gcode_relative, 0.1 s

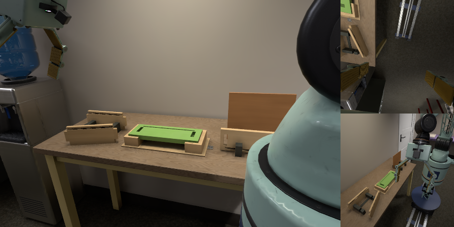R 706 -106 335, 42 4 -91, -5 100 2, 176. Camera 168 299 431, 30 -89 -34, -95 -30 -5

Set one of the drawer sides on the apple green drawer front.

G91 G1 X1.6 Y-15.2 Z-5.7 A-2.7 B-0.2 C2.9 S135.9
